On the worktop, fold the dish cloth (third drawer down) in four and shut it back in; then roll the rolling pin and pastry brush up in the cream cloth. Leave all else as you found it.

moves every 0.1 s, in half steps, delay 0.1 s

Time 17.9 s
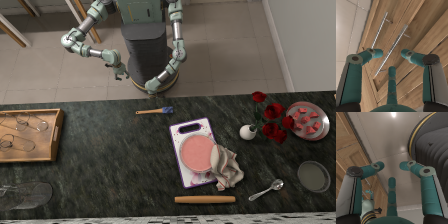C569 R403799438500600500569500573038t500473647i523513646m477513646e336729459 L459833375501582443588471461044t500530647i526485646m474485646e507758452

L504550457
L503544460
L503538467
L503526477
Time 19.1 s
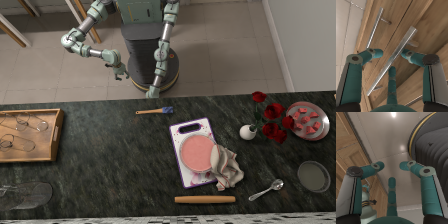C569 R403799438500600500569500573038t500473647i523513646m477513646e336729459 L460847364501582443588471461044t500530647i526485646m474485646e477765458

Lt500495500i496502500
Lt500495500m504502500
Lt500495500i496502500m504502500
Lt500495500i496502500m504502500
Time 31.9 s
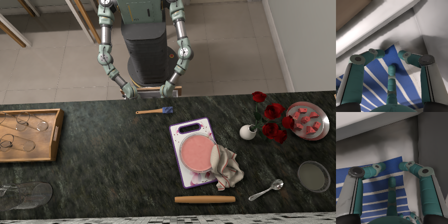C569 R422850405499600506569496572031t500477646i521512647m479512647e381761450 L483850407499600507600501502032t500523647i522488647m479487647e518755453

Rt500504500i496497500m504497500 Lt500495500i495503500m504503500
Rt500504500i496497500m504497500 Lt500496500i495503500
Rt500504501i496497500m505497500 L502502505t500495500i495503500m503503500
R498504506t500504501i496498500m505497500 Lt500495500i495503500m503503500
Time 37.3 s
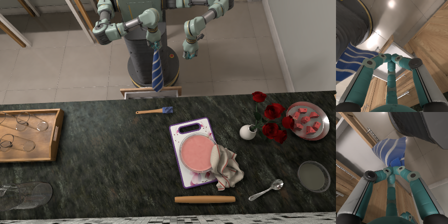C569 R468746460500600499591500542000t500497646i505505648m492503643e400699446 L522746439500600500594500465000t500506647i506495647m493495645e570690491

hold
hold
hold
R497498501
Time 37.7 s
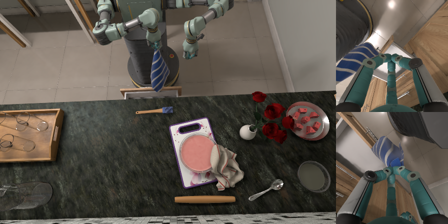C569 R468746460500600500591500541000t500497646i505505648m492503643e400699446 L523746439500600500594500465000t500506647i506495647m493495645e570690491

hold
hold
hold
hold
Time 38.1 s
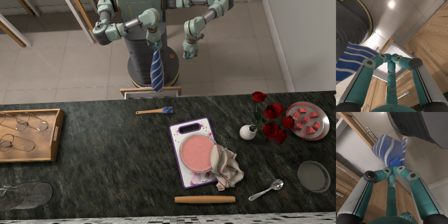C569 R468747460500600500591500541000t500497646i505505648m492503643e400699445 L523746439500600500594500465000t500506647i506495647m493495645e570690491

hold
hold
hold
hold
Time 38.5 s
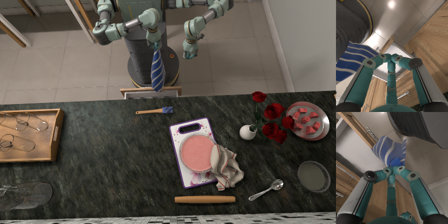C569 R468747460500600500591500541000t500497646i505505648m492503643e400699445 L523746439500600500594500465000t500506647i506495647m493495645e570690491

hold
Lt500497498
hold
hold
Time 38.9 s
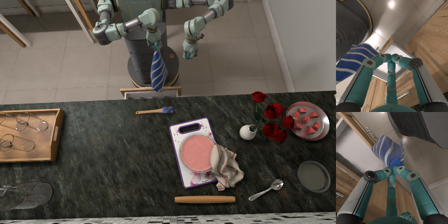C569 R468747460500600500591500541000t500497646i505505648m492503643e400699445 L523746439500600500594500465000t500507647i506495647m493495645e570690491

hold
Lm502501500
hold
hold
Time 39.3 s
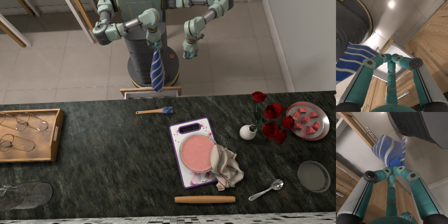C569 R468747460500600500591500541000t500497646i505505648m492503643e400699445 L523746439500600500594500465000t500507647i506495647m493495645e570690491

hold
Lt500496498
hold
hold
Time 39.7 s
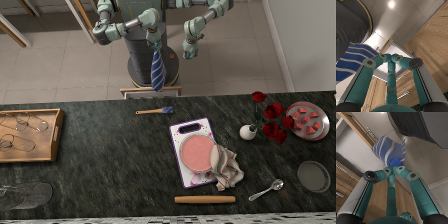C569 R468747460500600500591500541000t500497646i505505648m492503643e400699445 L523746439500600500594500465000t500507647i506495647m493495646e570690491

hold
hold
hold
Lm503501499
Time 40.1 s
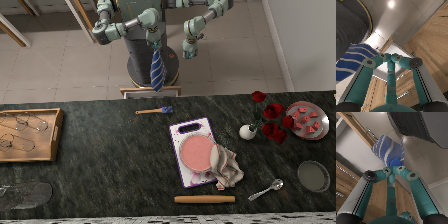C569 R468747460500600500591500541000t500497646i505505648m492503643e400699445 L523746439500600500594500465000t500507647i506495647m493495646e570690491

hold
hold
hold
hold
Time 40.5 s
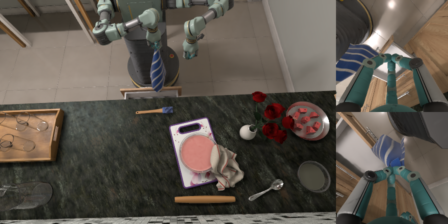C569 R468747460500600500591500541000t500497646i505505648m492503643e400699445 L523746439500600500594500465000t500507647i506495647m493495646e570690491

hold
hold
hold
hold
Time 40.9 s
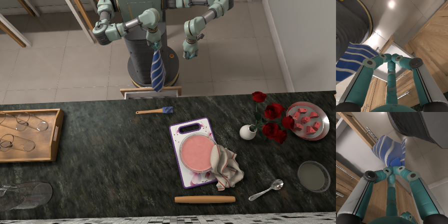C569 R468747460500600500591500541000t500497646i505505648m492503643e400699445 L523746439500600500594500465000t500507647i506495647m493495646e570690491

hold
R499490502e503496499 L499488502e499492497
R499476502e503482499 L499474502e499478497
R499458502e503464499 L497456501e499460497
R497440503e502448501 L497440503e497446497
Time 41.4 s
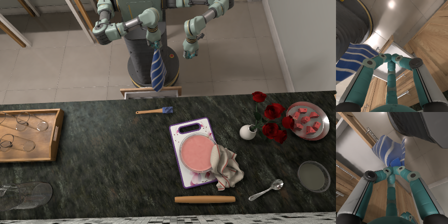C569 R468745460500600500591500541000t500497646i505505648m492503643e401698445 L523745439500600500594500465000t500507647i506495647m493495646e570689491

R497430503e501436503 L497430503e496438499
R497430503e501438503 L497430503e496440499
R497438501e500444500 L499438502i495503497e497444497
R497440501e500446500 L499440502e499446497
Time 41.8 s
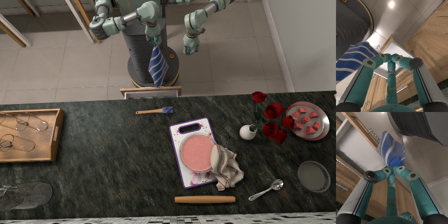C569 R468735460500600500591500541000t500497646i505505648m492503643e401689446 L522735439500600500594500465000t500507647i506495647m493495646e569680491

R499442502e500446500 L499442502e499446497
R499446502e500448500 L497444501e500448496
R499444504e502446501 L497444503e500446496
R497442503e501444498 L497440503e498444495
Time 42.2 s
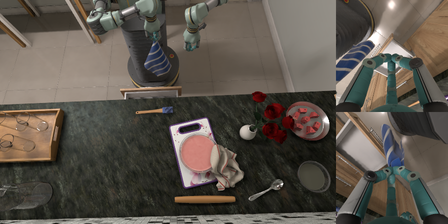C569 R468726460500600500591500541000t500497646i505505648m492502643e401681446 L523726439500600500594500465000t500507647i506495647m493495646e569671491

R497440503e500442500 L497438501e499442497
R497442503e500446500 L499440502e499444497
R497450501e501452498 L499450502e500450496
R497464501e501466496 L497466501e500462496
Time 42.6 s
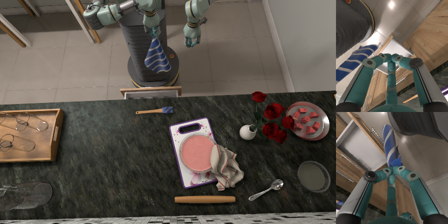C569 R468717460500600500591500541000t500497646i505505648m492502643e400672446 L523717439500600500594500465000t500507647i506495647m493495646e569662491

hold
L497492503
hold
hold
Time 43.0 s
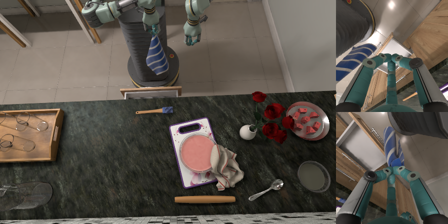C569 R468715460500600500591500541000t500497646i505505648m492502643e400668445 L523714439500600500594500465000t500507647i506495647m493495646e570658491

hold
R499496504
R497496503 L497498503t500498498i496502497m501500499
R492496499500504500500 L492504503499498502500t500508500i505497499m494496500
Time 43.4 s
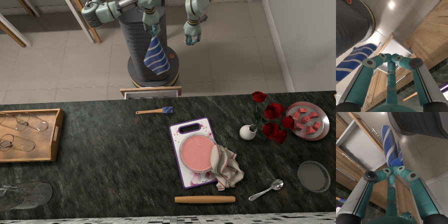C569 R468714460500600500591500541000t500497646i505505648m492502643e400668445 L522714439500600500594500465000t500507647i506495647m493495646e570657491

R481496493500510500500 L485514505499494504500t500520500i517490500m484490501
R468496483500518500500 L471528508499490508500t500523500i522487500m480488501
R455496473500526500500 L460544510497484512500t500518500m484491501
R441496464500536500500 L445560513498478516500
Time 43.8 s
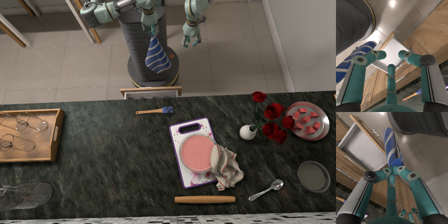C569 R465714458500600500593500536000t500497646i505505648m492502643e398668445 L520717440498600500595502468037t500527646i522486647m478486646e570659490

R433496456500542500500 L438570516497476518500i503498500m497499500
R426496453500546500500 L432578518496474520500m499500500
R424494453500548500500 L431580518496472522500i500501500
R422494452499548502500 L431582518496472522500t500499500
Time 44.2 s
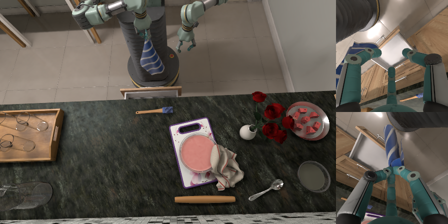C569 R456714451500600500599500515000t500497646i505505648m492502643e389669444 L511728441489599497597511480049t500533646i528483647m473483646e571666488

R424494453497548501500 L431582518496472522500
R424496453497548501500 L430582519496472522500i499501500m500501500
R422496452498548499500 L428582519496472522500e493556476
R422496452500548500500 L428580519496472522500
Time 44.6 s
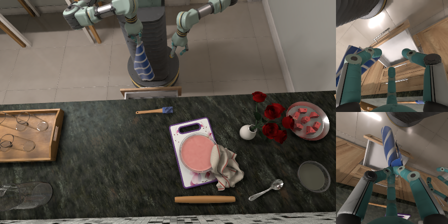C569 R444714443500600499599500489000t500497646i505505648m492502643e377669445 L500742443478597493598521495048t500532646i528484647m473484646e572676485

R423496450500548500500 L428580519496472522500
R423496450500548500500 L430582519496472522500
R426496453500546500500 L432580518496474520500
R433494458500542500500 L440572517497476518500
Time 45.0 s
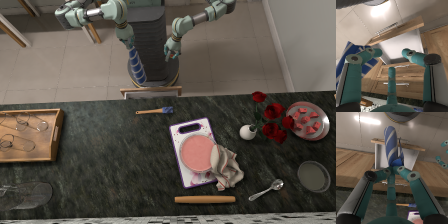C569 R432713435500600500593500464000t500497646i505505648m492502643e366670447 L489755446469594486594532508047t500532646i527484647m473484646e571685482

R444494467500536500500 L447558514498480516500
R458494475497526501500 L461542512499484513500
R472496484497518501500 L473526509499490508500
hold
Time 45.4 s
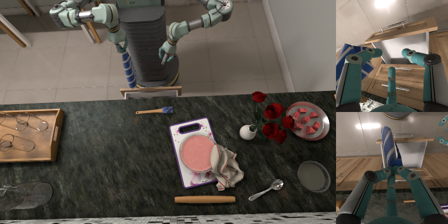C569 R424713430500600500585500447000t500497646i505505648m492502643e359671449 L481764447463591482590540518047t500532646i527484647m473484646e568695479

R493498497500504500500 L494504504
R497498501
hold
hold
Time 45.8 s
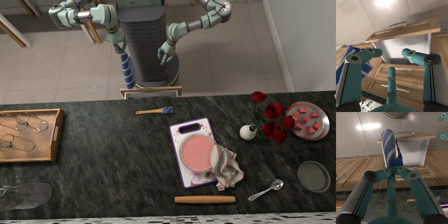C569 R423713429500600499583500445000t500497646i505505648m492502643e358670450 L480765448462591481589541519047t500532646i527484647m473484646e568698478

hold
hold
hold
hold
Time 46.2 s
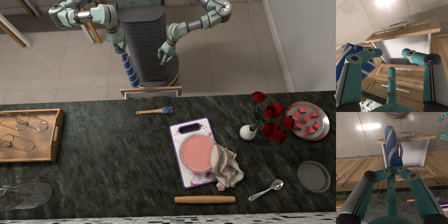C569 R423713429500600500583500445000t500497646i505505648m492502643e358671450 L480765448462591481589541519047t500532646i527484647m473484646e568698478

hold
hold
hold
hold
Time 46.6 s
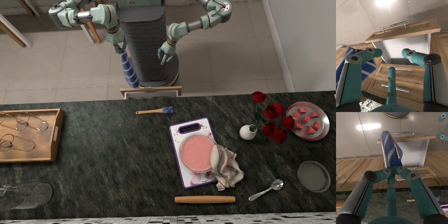C569 R423713429500600500583500445000t500497646i505505648m492502643e358671450 L480765448462591481589541519047t500532646i527484647m473484646e568698478

hold
hold
hold
hold
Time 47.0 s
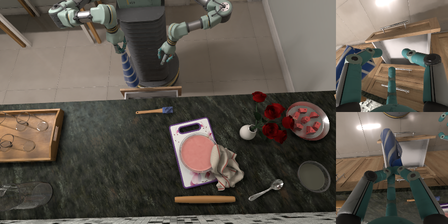C569 R423713429500600500583500445000t500497646i505505648m492502643e358671450 L480765448462591481589541519047t500532646i527484647m473484646e568698478

hold
hold
hold
R491498496
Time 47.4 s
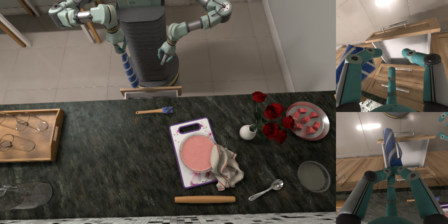C569 R423713429500600500583500445000t500497646i505505648m492502643e358671450 L480765448462591481589541519047t500532646i527484647m473484646e568698478

R479502487500502500500
R456506470500504500500
R434512454500508500500
R411516437500510500500
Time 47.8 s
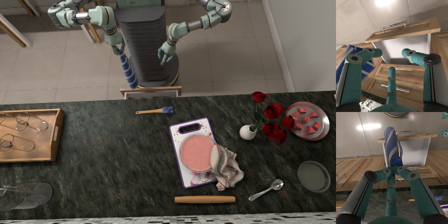C569 R419714426500600500583500444000t500497646i505505648m492502643e356671450 L480765448462591481589541519047t500532646i527484647m473484646e568698478

R394520426498512499500
R386522418498512499500 Le500508500
R384526417498512499500 L500500500
R393534423500510500500 L502506494e501520503
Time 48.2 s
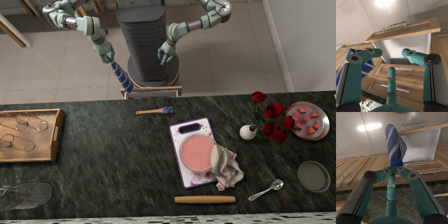C569 R404717414500600500579500439000t500497646i505505648m492502643e348672454 L480765448462591481589541519047t500532646i527484647m473484646e568698478

R408546433500508500500 L507512483498502499500e502526505
R430566449499506502500 L513522468498504499500e499528504
R452586464 L516534455498506499500e496522499
R471604476 L520542443498508499500e493520495
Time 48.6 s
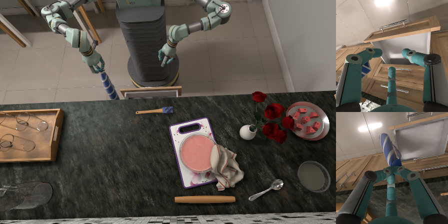C569 R390725404500600500577500436000t500497646i505505648m492502643e343676456 L481768445462591481590541518047t500532646i527484647m473484646e568701479

R483614484 L522550438498510499500e489516489
R490618487 L525552432496510499500
R494616489 L525552432496510499500
R503606493 L523550436496510499500
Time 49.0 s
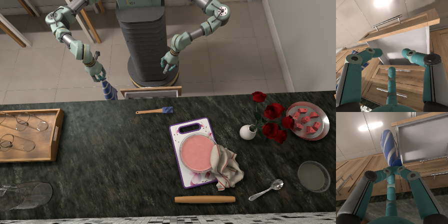C569 R387743401499600500576500435000t500497646i505505648m492502643e342686455 L484776435462591483590541513047t500532646i527484647m473484646e567704478

R517590494 L520546443496508499500
R539566498 L515542457498506499500
R558542501 L509538467498506499500
R575522506 L505534476
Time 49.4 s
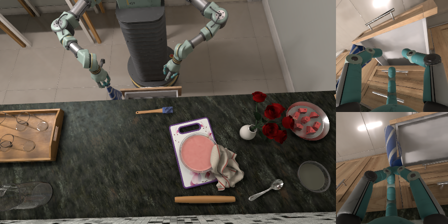C569 R390757399500600500576500435000t500497646i505505648m492502643e344696454 L487783426461591483591540508047t500532646i527484647m473484646e564707476

R586508506 L503530482
R591502508 L501528486
R592498506 L501528486500502500500
R592496506 L501528487
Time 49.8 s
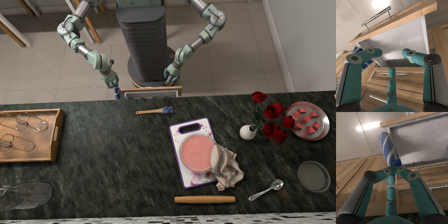C569 R403759400499600500576500435000t500497646i505505648m492502643e351698450 L488789422461591484591540507047t500532646i527484647m473484646e562710474

R592496506 L499528487
R593496509 L499528487498502499500
R591496508 L499528487498502499500
R585498508 L498526488
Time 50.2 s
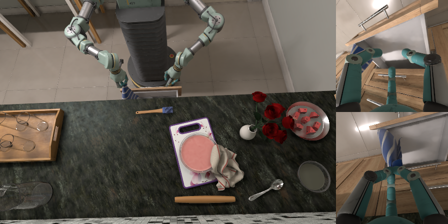C569 R417759401499600500576500435000t500497646i505505648m492502643e362699446 L488793420461591484591540506047t500532646i527484647m473484646e560713473

R575498506 L500522489500502500500
R558498506 L499516491
R539496505 L500510496
R522496504 L499504497
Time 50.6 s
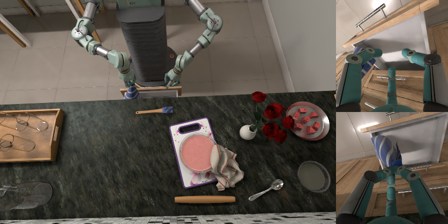C569 R429759401499600500576500435000t500497646i505505648m492502643e372699444 L488797418461591485591540505047t500532646i527484647m473484646e558715472

hold
L497498501
Le494496493
hold
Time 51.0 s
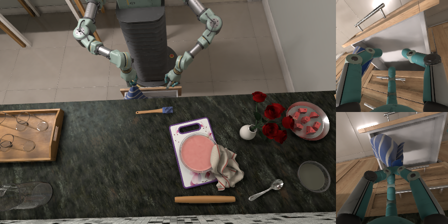C569 R431759401499600500576500435000t500497646i505505648m492502643e374699443 L488798418461591485591540505047t500532646i527484647m473484646e558716472

hold
hold
hold
hold
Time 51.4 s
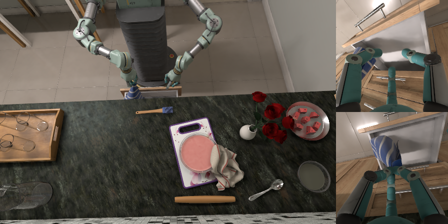C569 R431759401499600500576500435000t500497646i505505648m492502643e374699443 L488798418461591485591540505047t500532646i527484647m473484646e557715472

hold
hold
L497498503
hold
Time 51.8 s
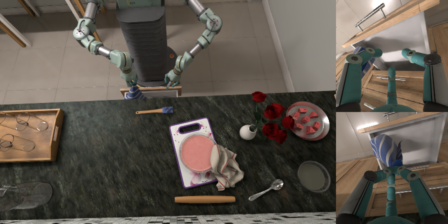C569 R431759401499600500576500435000t500497646i505505648m492502643e374699443 L488798418461591485591540505047t500532646i527484647m473484646e557715472

hold
hold
hold
hold
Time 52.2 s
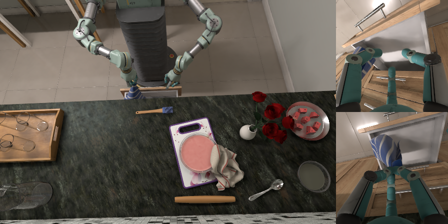C569 R431759401499600500576500435000t500497646i505505648m492502643e374699443 L488798418461591485591540505047t500532646i527484647m473484646e557715472

hold
hold
hold
hold
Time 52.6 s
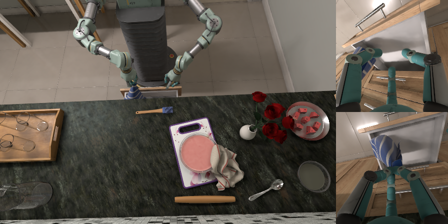C569 R431759401499600500576500435000t500497646i505505648m492502643e374699443 L488798418461591485591540505047t500532646i527484647m473484646e557715472

hold
hold
hold
hold
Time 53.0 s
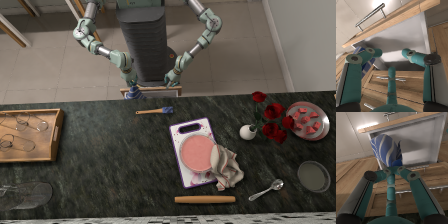C569 R431759401499600500576500435000t500497646i505505648m492502643e374699443 L488798418461591485591540505047t500532646i527484647m473484646e557715472

hold
hold
hold
hold
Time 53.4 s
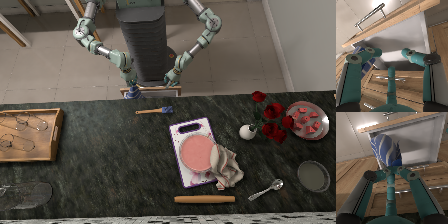C569 R431759401499600500576500435000t500497646i505505648m492502643e374699443 L488798418461591485591540505047t500532646i527484647m473484646e557715472

hold
hold
hold
hold
